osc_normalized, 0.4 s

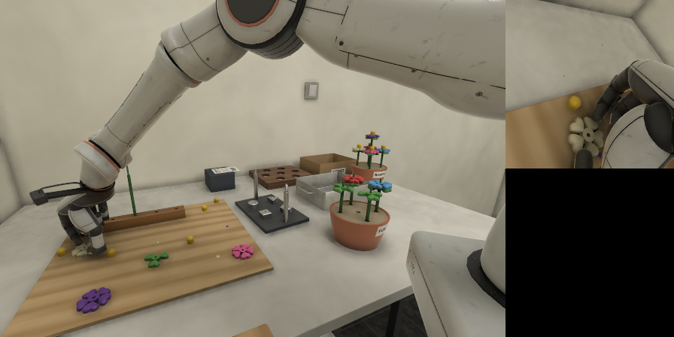R 886 -12 9, 0 0 -100, 99 -15 0, 26, tips 24 33 155, 24 99 156, 9 62 95, -14 58 85, -30 57 77. Base. Camera 290 298 365, 37 -89 -27, -92 -38 -1

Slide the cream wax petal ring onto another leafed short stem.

[-0.084, -0.044, 0.240, -0.002, -0.003, 0.015, 0.83, 0.000, 0.000, 0.000, 0.000, 0.000, 0.000, 0.000, 0.007, -0.026, -0.005, 0.012, -0.016, -0.005, 0.010, -0.019, 0.000, 0.000, 0.000]
